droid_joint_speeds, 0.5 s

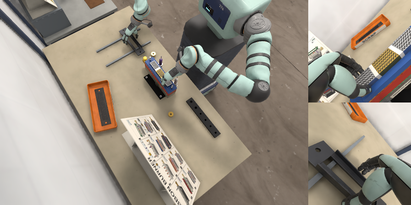R joints 102 70 -113 120 -153 56 -101, 507 -212 29, 0 0 -100, 100 6 0, 66, tips 12 0 105, 18 79 105, 3 79 105. L joints 81 69 -66 124 82 -93 108, 507 175 133, 4 -3 -100, -100 -4 -4, 24, tips 12 -21 105, 18 -57 105, 3 -58 105. Torso joints 222. Base. Camera 780 454 940, -18 -26 -95, -85 53 2

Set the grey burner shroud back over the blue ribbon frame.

[-0.01, 0.00, 0.00, -0.01, -0.01, -0.01, 0.00, 0.34, 0.000, 0.016, 0.000, 0.000, -0.016, 0.000, 0.000, -0.018, 0.000, 0.00, 0.00, 0.00, 0.00, -0.01, 0.00, 0.00, 0.89, -0.002, 0.029, 0.009, 0.002, -0.018, 0.004, 0.000, -0.010, 0.002, 0.000, 0.000, 0.000, 0.000]
